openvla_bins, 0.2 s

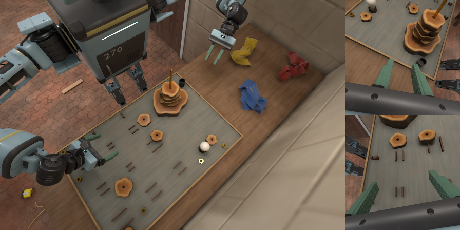R -273 123 669, 43 -20 88, 76 61 -24, 100. L 186 -263 774, -43 82 39, -83 -53 20, 36. Base. Camera 794, 4 -41 -91

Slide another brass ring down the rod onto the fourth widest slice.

101 154 124 126 132 135 233 128 128 128 128 128 128 82 128 128 128
